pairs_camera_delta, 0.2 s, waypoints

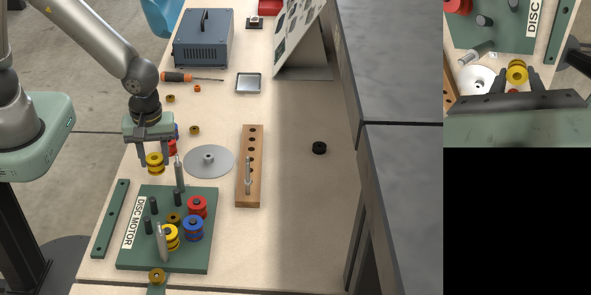R -155 29 1083, 4 77 63, -100 8 -3, 41. Camera 782, -4 -77 -64

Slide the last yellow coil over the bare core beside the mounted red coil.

position x=+10 y=-53 z=-71 rotation rx=+0.0 ry=-0.5 rz=-0.5 grip=-10
